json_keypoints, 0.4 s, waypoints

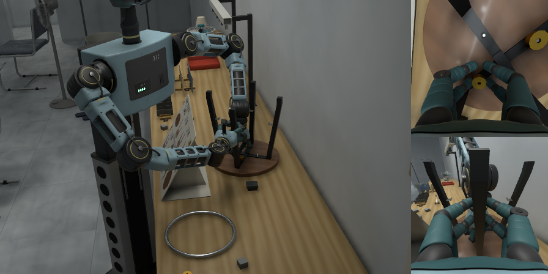R 300 249 219, -31 95 0, 95 31 1, 15, tips 19 -15 131, 19 16 130, -19 16 130, -19 -16 130. L 257 336 45, -9 4 -100, 38 92 0, 7, tips 19 12 129, 19 -10 128, -19 -19 131, -19 18 131. Base. Camera 1266 -1073 1025, -57 68 -46, 78 62 -5
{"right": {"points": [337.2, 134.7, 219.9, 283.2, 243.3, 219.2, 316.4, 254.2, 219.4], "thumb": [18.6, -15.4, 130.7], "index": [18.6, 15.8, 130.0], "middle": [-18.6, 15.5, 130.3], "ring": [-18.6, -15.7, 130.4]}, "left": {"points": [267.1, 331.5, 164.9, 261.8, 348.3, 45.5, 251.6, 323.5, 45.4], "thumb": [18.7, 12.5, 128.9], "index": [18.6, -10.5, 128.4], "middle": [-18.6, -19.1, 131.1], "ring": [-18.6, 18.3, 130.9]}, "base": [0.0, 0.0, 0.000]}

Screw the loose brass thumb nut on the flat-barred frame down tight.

{"right": {"points": [337.6, 133.9, 219.9, 290.7, 244.9, 219.3, 309.9, 251.1, 219.4], "thumb": [18.6, -6.7, 127.5], "index": [18.6, 4.2, 125.2], "middle": [-18.6, 1.9, 124.5], "ring": [-18.6, -3.7, 126.1]}, "left": {"points": [272.1, 336.3, 165.0, 279.9, 348.5, 45.5, 260.2, 345.4, 45.5], "thumb": [18.7, 10.7, 128.4], "index": [18.6, -7.0, 126.8], "middle": [-18.6, -6.6, 126.9], "ring": [-18.6, 6.1, 126.8]}, "base": [0.1, 0.0, 0.000]}
